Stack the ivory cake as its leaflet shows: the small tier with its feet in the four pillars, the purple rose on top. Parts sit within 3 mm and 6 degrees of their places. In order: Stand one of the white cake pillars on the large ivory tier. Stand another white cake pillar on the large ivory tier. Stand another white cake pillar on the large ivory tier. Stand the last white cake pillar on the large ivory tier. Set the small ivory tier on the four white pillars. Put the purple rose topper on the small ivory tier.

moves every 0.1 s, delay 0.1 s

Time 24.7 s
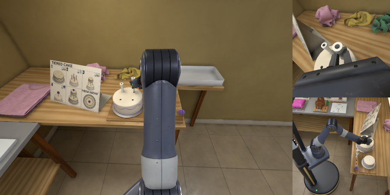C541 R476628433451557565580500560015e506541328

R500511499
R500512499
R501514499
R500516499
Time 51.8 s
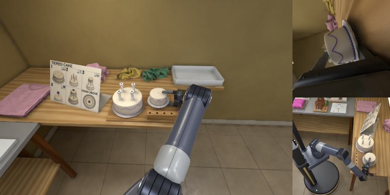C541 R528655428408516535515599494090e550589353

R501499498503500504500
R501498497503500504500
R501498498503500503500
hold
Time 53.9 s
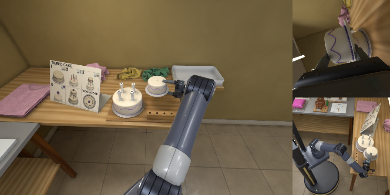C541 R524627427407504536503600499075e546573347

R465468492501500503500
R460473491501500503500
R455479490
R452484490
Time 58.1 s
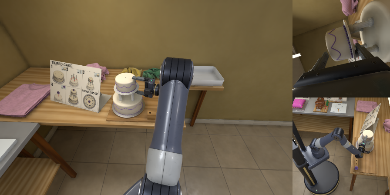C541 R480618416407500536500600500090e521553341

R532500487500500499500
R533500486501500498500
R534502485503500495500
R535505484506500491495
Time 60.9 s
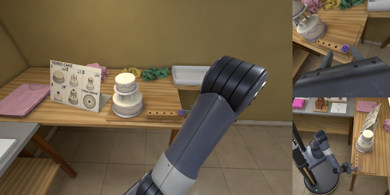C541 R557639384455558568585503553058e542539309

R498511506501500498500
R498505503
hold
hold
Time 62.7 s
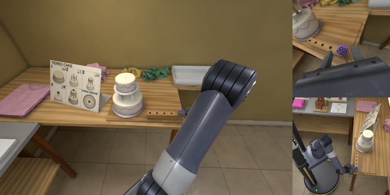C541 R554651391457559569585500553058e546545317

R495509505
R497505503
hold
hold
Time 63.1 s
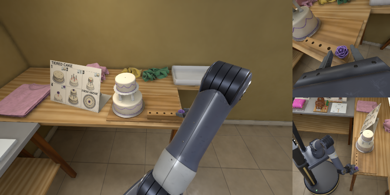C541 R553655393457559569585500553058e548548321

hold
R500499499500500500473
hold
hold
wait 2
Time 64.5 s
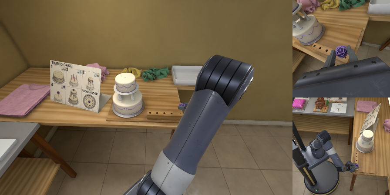C541 R551639394457559569585500553038e541541315

R463468511
R456472514
R454474515
R455474515
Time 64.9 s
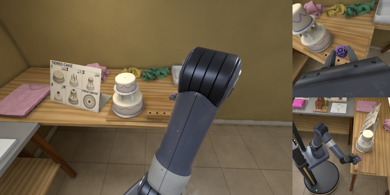C541 R536626399457559569585500553038e528534308

R454474514
R454474514
R454474515
R455474515500499500500
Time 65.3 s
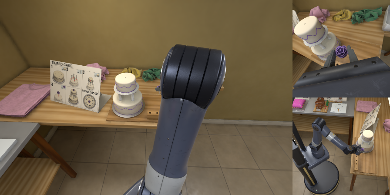C541 R516615406457559569585500553038e517530303

R455473514
R455473514
R455474514
R455474515
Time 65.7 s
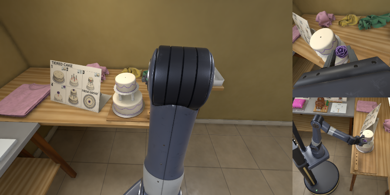C541 R496603413457559568585500553038e511529299

R455474515
R456475514
R458477513
R465481511
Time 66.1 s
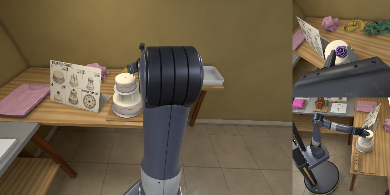C541 R477593419457559568584500554038e507529299

R473489509
R483495505
R493499502501500500500
R499500500
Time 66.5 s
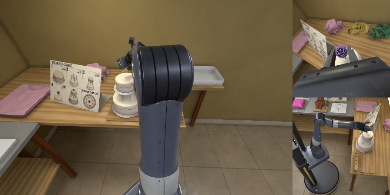C541 R467589423457559568584500554038e504530302

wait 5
R501500499
hold
hold
hold
R501506500
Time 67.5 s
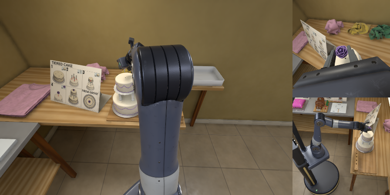C541 R467589423457559569584500554038e504530302

R501513500
R501518500
R500518500
R500516499
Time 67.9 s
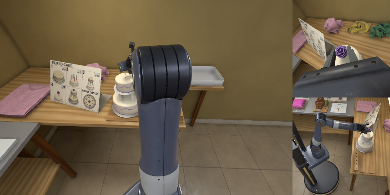C541 R467595423457559569584500554038e504530304

R500513499
R501512499
R501513500
R500514500
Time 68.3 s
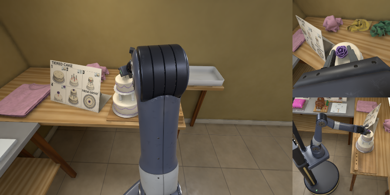C541 R467601423457558569584500554038e503531306

R500513499
R500507499
hold
hold
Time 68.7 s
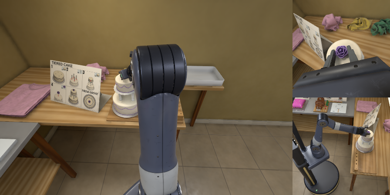C541 R467605423457558569585500553038e503531308

R501501500499500500520
hold
hold
hold
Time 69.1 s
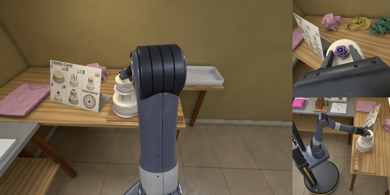C541 R467606423457559568585500553057e503532308

R500499499
R502495496
R505489492
R508481487
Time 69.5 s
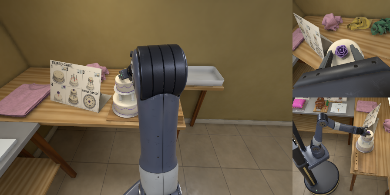C541 R467604422457559568585500553058e503531308

R511475483
R515471478
R517471474
R517474473
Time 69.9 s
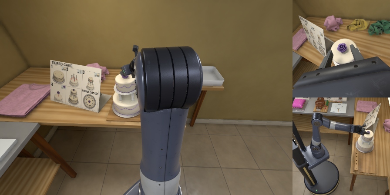C541 R473593414457559568585500553058e505528297

R515478476
R512484482
R508490488
R504495494
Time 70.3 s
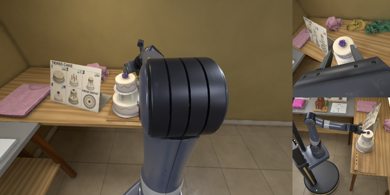C541 R478585404457559568585500553058e507527284

hold
hold
hold
hold
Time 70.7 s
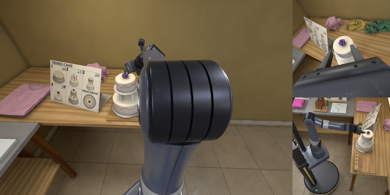C541 R479584404457559568585500553058e507526282

hold
hold
hold
hold
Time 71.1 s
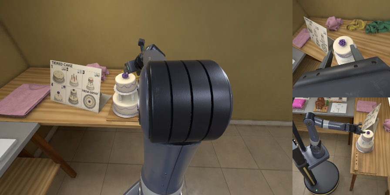C541 R479584404457559568585500553058e507526282

hold
hold
hold
hold
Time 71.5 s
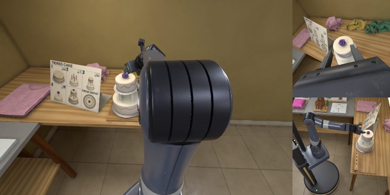C541 R479584404457559568585500553058e507526282

done
